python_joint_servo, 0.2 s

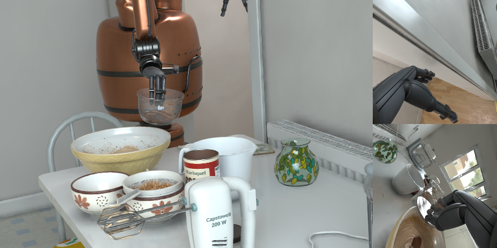R joints 53 50 -12 114 3 -61 -11, 296 -617 938, 10 -40 -91, 55 -74 39, 0, tips 14 31 103, 17 42 104, 4 41 104, -10 45 102. L joints -85 46 -52 136 57 -6 -16, 362 -29 1123, 0 0 -100, -100 0 0, 81, tips 13 10 103, 18 -89 104, 3 -89 105, -11 -90 102. Torso joints 283. Camera 969 -2154 1298, -35 90 -25, 94 34 -8
right.servo_j([0.926, 0.869, -0.208, 1.981, 0.048, -1.059, -0.194])
right.gripper.move(0.000)
right.move_thumb(0.014, 0.031, 0.103)
right.move_index(0.017, 0.042, 0.104)
right.move_middle(0.004, 0.041, 0.104)
right.move_ring(-0.010, 0.045, 0.102)
left.servo_j([-1.488, 0.804, -0.903, 2.377, 1.002, -0.099, -0.282])
left.gripper.move(0.081)
left.move_thumb(0.013, 0.010, 0.103)
left.move_index(0.018, -0.089, 0.104)
left.move_middle(0.003, -0.089, 0.105)
left.move_ring(-0.011, -0.090, 0.102)
torso.move(0.283)

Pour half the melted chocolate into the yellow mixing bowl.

right.servo_j([0.987, 0.862, -0.244, 2.002, 0.039, -1.088, -0.164])
right.move_thumb(0.015, 0.062, 0.086)
right.move_index(0.015, 0.023, 0.092)
right.move_middle(0.004, 0.032, 0.098)
right.move_ring(-0.010, 0.041, 0.100)
left.servo_j([-1.488, 0.803, -0.902, 2.379, 1.001, -0.101, -0.282])
